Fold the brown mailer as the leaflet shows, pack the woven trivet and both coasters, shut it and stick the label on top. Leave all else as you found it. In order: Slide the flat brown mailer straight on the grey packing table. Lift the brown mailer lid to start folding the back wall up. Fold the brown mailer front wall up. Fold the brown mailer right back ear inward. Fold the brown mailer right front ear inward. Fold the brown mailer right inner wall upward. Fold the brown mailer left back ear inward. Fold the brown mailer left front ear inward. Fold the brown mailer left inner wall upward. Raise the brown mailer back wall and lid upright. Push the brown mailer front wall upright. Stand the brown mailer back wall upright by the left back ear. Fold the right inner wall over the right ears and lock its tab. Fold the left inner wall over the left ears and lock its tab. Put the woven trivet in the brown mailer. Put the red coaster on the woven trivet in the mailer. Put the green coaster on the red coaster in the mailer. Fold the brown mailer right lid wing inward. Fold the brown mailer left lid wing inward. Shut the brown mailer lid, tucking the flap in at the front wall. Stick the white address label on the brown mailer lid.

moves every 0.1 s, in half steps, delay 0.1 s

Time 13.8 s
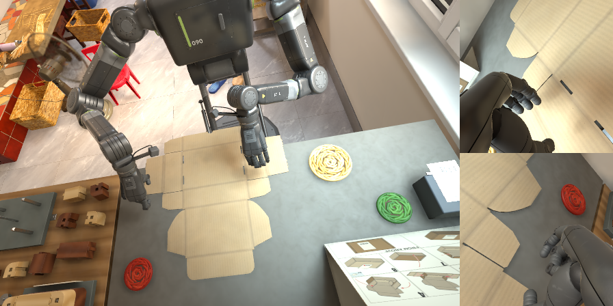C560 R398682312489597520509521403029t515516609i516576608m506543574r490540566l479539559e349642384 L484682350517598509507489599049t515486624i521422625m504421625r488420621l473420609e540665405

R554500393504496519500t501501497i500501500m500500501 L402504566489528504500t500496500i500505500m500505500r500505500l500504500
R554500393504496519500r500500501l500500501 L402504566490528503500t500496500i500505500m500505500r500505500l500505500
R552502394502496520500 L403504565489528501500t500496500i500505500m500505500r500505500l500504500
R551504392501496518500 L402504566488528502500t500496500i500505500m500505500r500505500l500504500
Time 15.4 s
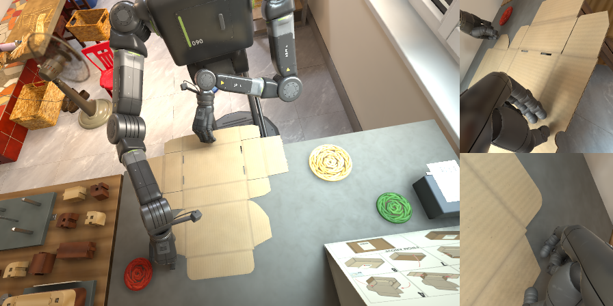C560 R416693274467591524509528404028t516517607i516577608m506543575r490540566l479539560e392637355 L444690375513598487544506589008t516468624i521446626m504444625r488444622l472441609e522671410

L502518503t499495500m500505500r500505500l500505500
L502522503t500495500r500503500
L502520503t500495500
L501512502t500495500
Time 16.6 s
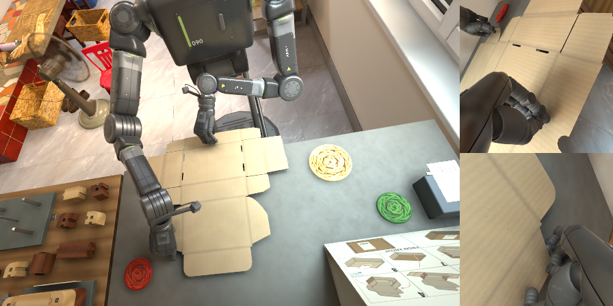C560 R415692281467591523509528404029t516517607i516579608m506543575r490540566l479539560e385641359 L444694375513598487544506589000t514453621i523452625m504450625r488449622l472447609e523672411

Ri500498499 L503470498497500499500t500505501i499498501
Ri500498499 L501468495491500501500m500499500
R503496501498500501500 L502474487483500503500
L505482481472498504500
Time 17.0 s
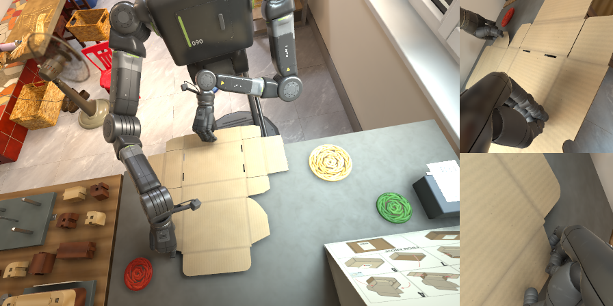C560 R415692282467591523509528404029t516516607i516577607m506543574r490540566l479539560e385642359 L444689373513597482544511589000t513456622i522450626m504450625r488449622l472447609e523671410

L506488474466496505500t500502500e521494493
L506490471462496506500m499500500
Ri500499500 L505492469462498506500
Rm501500500 L506492471462498506500
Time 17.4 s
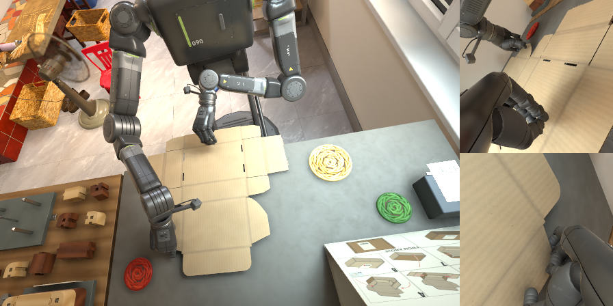C560 R415692282466591523509528404029t516516607i516577607m506543574r490540566l479539560e385642359 L445687366510590459541534584000t513457622i522450626m503450625r488449622l472447609e527670409

L506492471459496505500
L506494471459496505500m501500500
L505494469462498506500e513494495
L506498467466498505500e512492489
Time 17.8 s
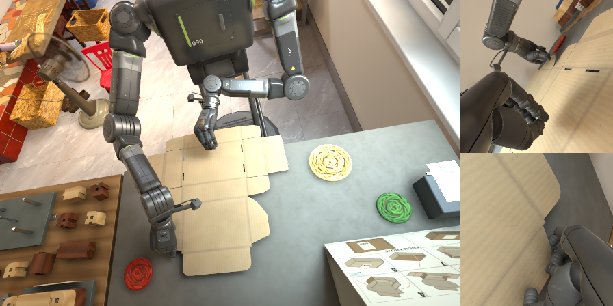C560 R415692282466591523509528404028t516516607i516577607m507543574r490540566l479539560e385642359 L445685359509576436538557573000t513457622i522450626m503449625r488449622l472447609e530670409

L505506465474498503500m500501500
Ri500501500 L505518465
Rm499501499 L504518470494500501500
L504512484498500501500
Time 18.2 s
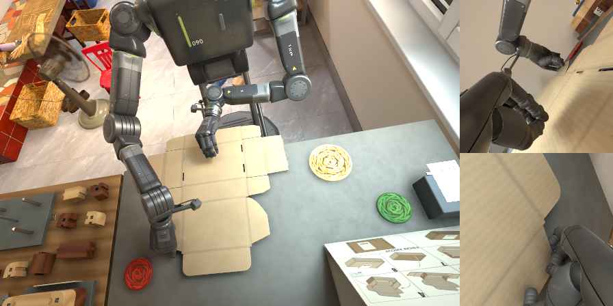C560 R415692282466591523509528404029t516516607i516577607m507544574r490540566l479539560e385642359 L446688352508568427537566566000t513458622i522450626m503450626r488449622l472447609e531669408

hold
Lt501500501m501501499
Rm500499501
hold
R500494504 L501506506t501499500
R500488507e488494500 L501516511500502500500
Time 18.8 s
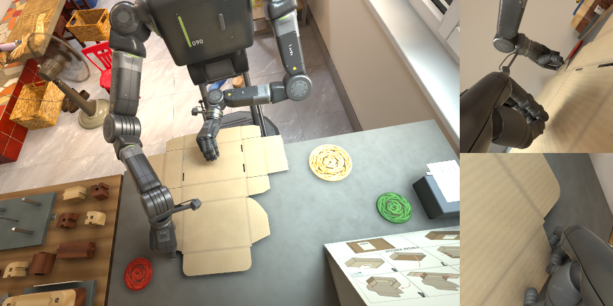C560 R415692282466591523509528404029t516516607i516577607m506544574r490540566l479539560e385642359 L446689351508568427537566566000t513457623i523450626m504450625r488449622l472447609e531668408

R497486511500502500500i499500500 L503522514i499501499
R497484511 L503522514500502500500
R498474513500502500500 L502518512t502490496i499508497m500505498
R500460512497502499500 L502514508t504484493i497516494m501510496r500504500l500504500
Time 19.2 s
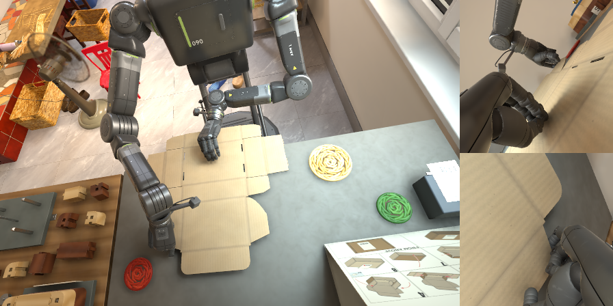C560 R414691284467591523508528404029t516516607i516578608m506543575r490540566l479539560e382641359 L447692353507568427537566565000t513454621i522448626m504448626r488449622l472447609e532669409

R501436518495500499500 Lt503490496i498514495m501509496
R500416528495500499500 Lt503496499i498511496m501507497
R497402543496500500500i500498500 Lt503502501i500508497m500506497
R495400556496500500500i500497499 Lt503501501i498508497
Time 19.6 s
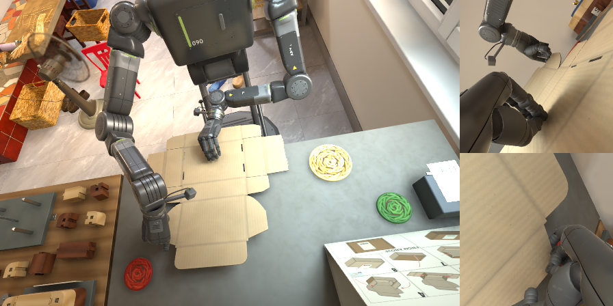C560 R414677288468592520508524403030t516516607i516580608m506543575r490540566l479539560e376638360 L447692353507567426537567564000t513452621i522449626m504448627r488453622l472451609e532669410

R494402570497494495500i500495499
R491410581503488489500
R488420592509484483500i501492498e440482525
R487432598514480480500i501490497m500501500e427468530
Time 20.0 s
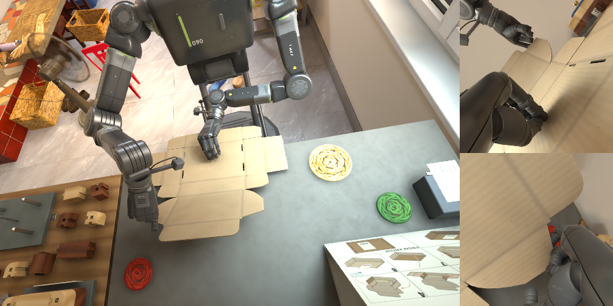C560 R412658301471594517514522403032t516516607i515584609m506543573r490540566l479539560e366636364 L446692354507567426537567564000t512452621i522449626m504448627r488453622l472451609e532669410

R486442605518476476500i502488496e411450537
R485456607521474476500i502487496e406436545
R484468613523474475500i501492497m500501502e413448557
R484482613524476477500m500501502e425466566
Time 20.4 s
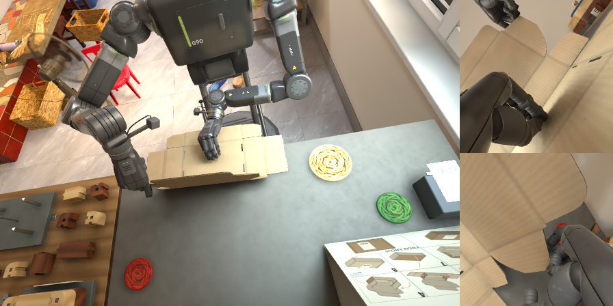C560 R409647323482595524533529410027t516516607i517574606m506543573r490540566l479539560e348625373 L446692354507567426537567564000t512453621i522449626m504448626r488453622l472451609e532669410

R486500612525478479500
R486512612525478479500i499500500
R487528606526478481500i499501501m500499499
R488538599527478482500i499502501
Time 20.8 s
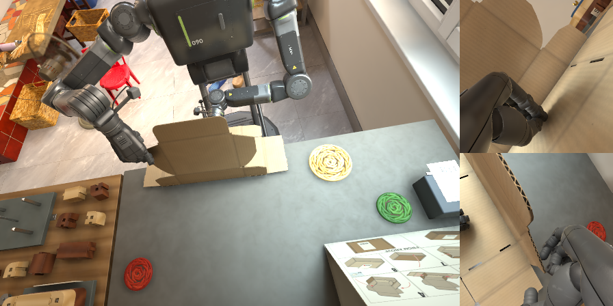C560 R406648346491593537551536422027t516516607i517572605m506544575r490540566l479539560e335620389 L446692354507567426537567564000t512452621i522449626m504448626r488453622l472451609e532669410

R492538578523482487500i499502502
R494528554516488491500i499503501
R500510516
R503490482503500501500i499502501
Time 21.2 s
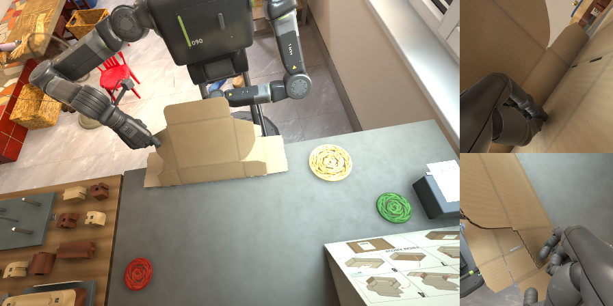C560 R404654361494587548562541433028t516516607i516576607m506543574r490540566l479539560e329614398 L446692354507567426537567564000t512453621i522449626m504448626r488453622l472451609e532669410

R509472444497504502500
R512462420493506504500i499502501
R512460401490508506500
R513468394491508508500
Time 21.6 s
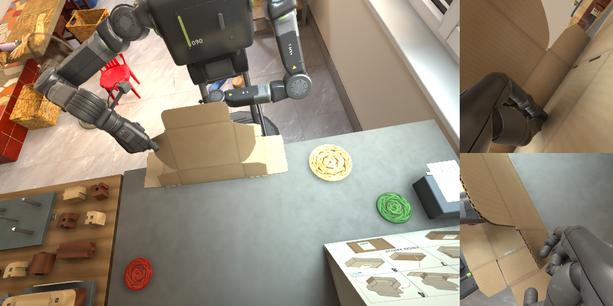C560 R405649350494589546560540430029t516516607i516578608m506543574r490540566l479539560e336622387 L446692354507567426537567564000t512453621i522449626m504448626r488453622l472451609e532669410

R513480386489510509500
R512494385489510509500i500500499
R496508389488510507500i500499499
R474520398488508507500
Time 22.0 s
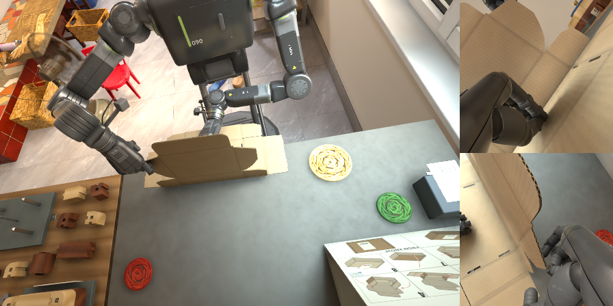C560 R407646327492591540553538424029t516516607i516578608m506543574r490540566l479539560e348625373 L446692354507567426537567564000t512453621i522449626m504448626r488453622l472451609e532669410

R452530412485506506500
R442534434480504502500 L504510500
R442538471473500497500 L504498500
R450536510466496492500e437506587 L504482500504500500500e506492490
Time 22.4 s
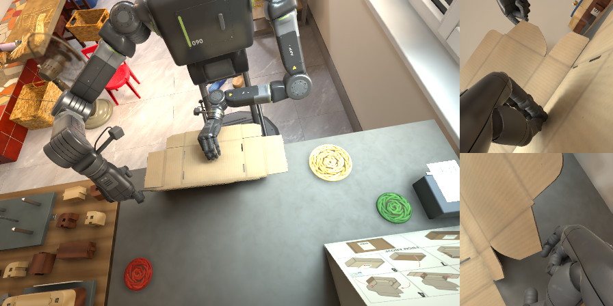C560 R398652311492595531549531419029t516516607i516578607m506543574r490540566l479539560e345626376 L446692354507567426537567565000t512453621i522449626m504448626r488453622l472451609e532669410

R463532535465492490500 L511460496510502501500t503504502i499502499m500501499r499496501l499496501e513486483
R466528540464492489500 L517442490516504504500t503513502i500489501m500491499r499485501l498487501e522482478
R475522533472492491500 L520446491519504505500t503521502i501481501m499479501r499475502l499480500e523482480
R482516524480494493500 L516458491516502504500t502521502i501481501m500484500r500483500l501479499
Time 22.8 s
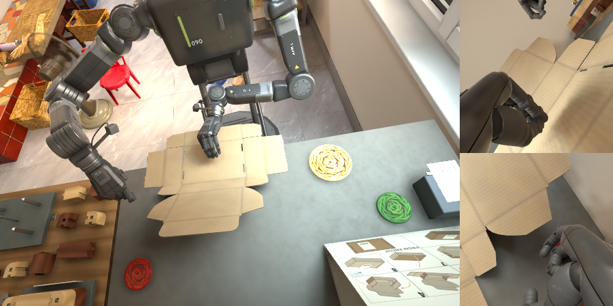C560 R390659316498600507555507417029t516516607i516578607m506543574r490540566l479539560e332621396 L448684352505573432537562569000t514461623i521447626m504445625r487445623l471444610e536666406

R493508511488496495500 L510478494511502503500i500485499m500487499r501492498l502487499
L505492497m501495499r501496498l501493499
hold
Ll500499500
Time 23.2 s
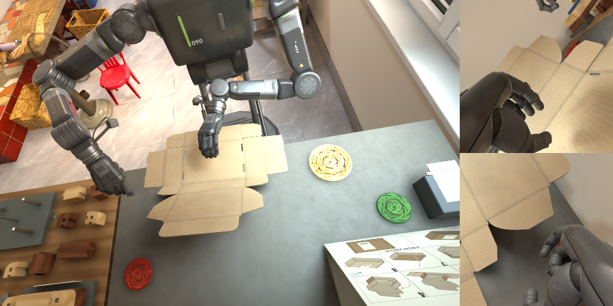C560 R389661318500600499557500418029t516516607i516578607m506543574r490540566l479539560e329617400 L450681352502578437537558573034t515477625i522429625m504429625r487430621l472426609e538665405

hold
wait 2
R502500499 L502500499
hold
hold
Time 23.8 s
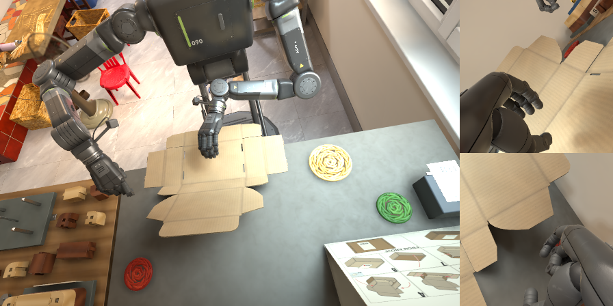C560 R388661317500600500557500418029t516516607i516578607m506543574r490540566l479539560e329618400 L450681352502578437537558573035t515478625i521429625m504428625r487428621l472426609e537665405

hold
Rt500500501i500501501m500500501
Rt501493507i500511505m499503509r500500503
Rt501478513i501529507m498520531r499505523l501498509
Rt501463509i503544501m497558540r497535546l498514536
Rt498455493i505540494m498580524r497577540l493554543
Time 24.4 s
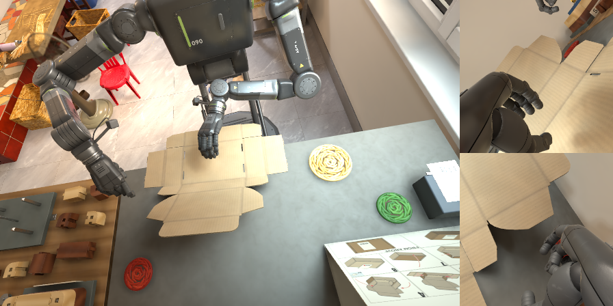C560 R388661317500600500557500418055t517503617i516597614m505551594r490541579l479537565e329618400 L450681352502578437537558573035t515478625i521429625m504428625r487428621l472426609e537665405

Rm500565506r497579518l490583517
Rt497482489r501554496l491573489
Rt499491493i501503499m501513495r501520493l497539478
Rt500497497m500506497r501511494
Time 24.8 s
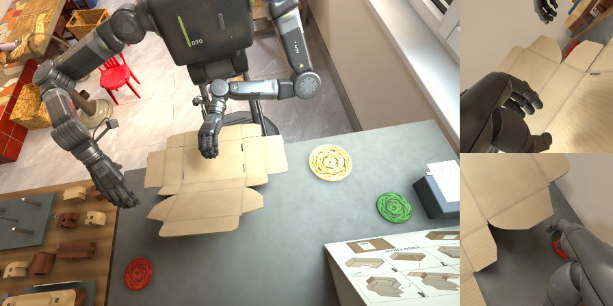C560 R388661317500600500557500418096t515465608i521629607m504625611r487622609l469618591e329618400 L450681352502578437537558573035t515478625i521429625m504428625r487428621l472426609e537665405

Rl501504496 B498499499
Rt499500499 B489495496
Rt500500499r500502499 B475488492
L499496505 B461481487
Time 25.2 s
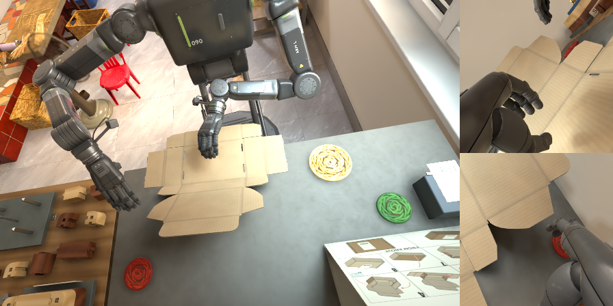C560 R387661319500600500556500417096t515463606i521630607m504630608r487630605l469625583e326617405 L448681353502578437538557573035t515478625i521429625m504428625r487428621l472426609e534665408

B451475483
B447473481
B447474482
B453477484
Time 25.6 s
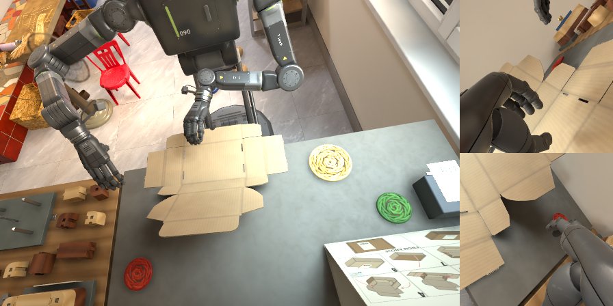C560 R367661342500600500552500415096t515464606i521630607m504630608r487631605l469625584e310617430 L430681373499578437541558570035t515478625i521429625m504428625r487428621l472426609e519665423

B464483488
B479490492
hold
hold
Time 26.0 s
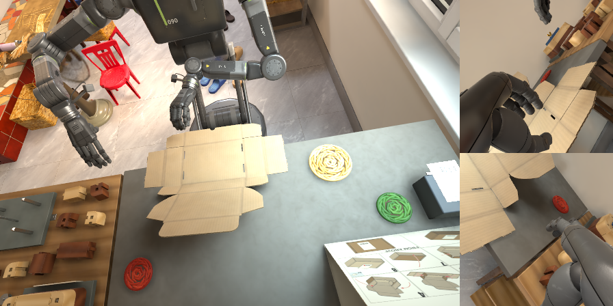C560 R355660357500600499550499413096t515463606i521630607m504630608r487631605l469625584e304618443 L419680386497577437543558569035t515478625i521429625m504428625r487428621l472426609e512665431

hold
hold
hold
hold
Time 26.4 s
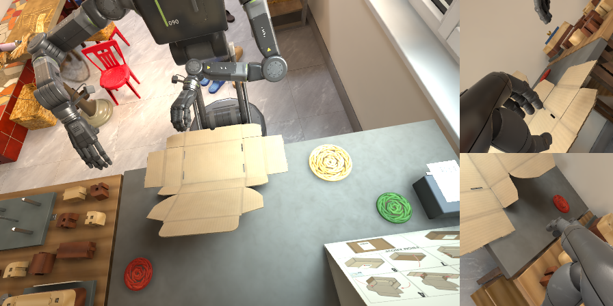C560 R357661355500600500550500413096t515463606i521630607m504630608r487631605l469625584e304618443 L421681384497578437543558569035t515478625i521429625m504428625r487428621l472426609e512665430

hold
hold
hold
R519500496500494500500t500504505i500495505m500496504r500495504l501496505 L518500503500500504500
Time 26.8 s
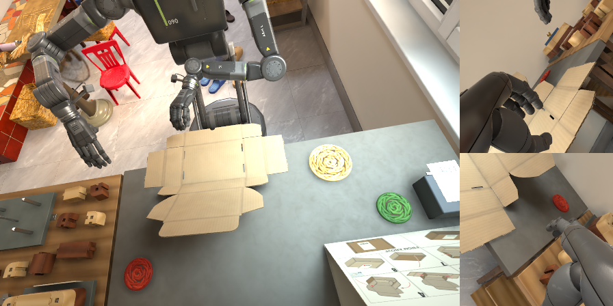C560 R356661356500600500550500413096t515463606i521630607m504630608r487631605l469625584e304618443 L420681385497578437543558569035t515478625i521429625m504428625r487428621l472426609e512665430

R540500493500488500500t500510509i500489509m500490509r500490508l502491510 L536500507500500507500
R569502488500482500500t500512509i500486510m500488510r500488510l502489511 L563502513501500513500
R591504485500476500500t500511507i500485510m500487509r500489509l502489510 L582502515501500518500e593478534
R607506482500470500500t500507504i500487508m500487508r500488508l501489509 L600504519500502521500e612466542
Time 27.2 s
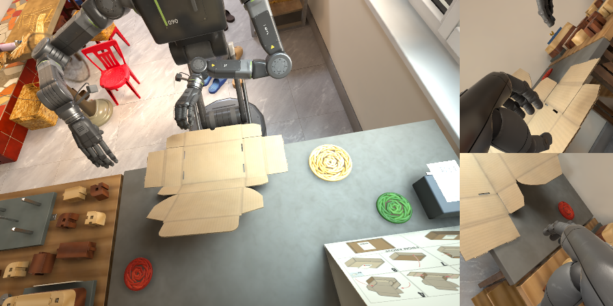C560 R365661354500600500557500418096t515473614i521618616m504620617r487621613l471615594e309627435 L428681386492577437540560569035t515478625i521428625m504428625r487428621l472426609e525663435

R612506482500468500500t500504503i500489507m500487507r500487507l500490508 L606504520501502522500e618454552
R612506482500468500500t500503502i500488505m500488504r500487505l500491506 L606506520501500522500e612448563
R612506482500468500500t500504502i500488503m500488502r500488503l500490506 L598510518500500521500e597444564
R614508481498466501500t500507504i500490502m500489501r500490501l500490505 L567538508500500516500e559466547
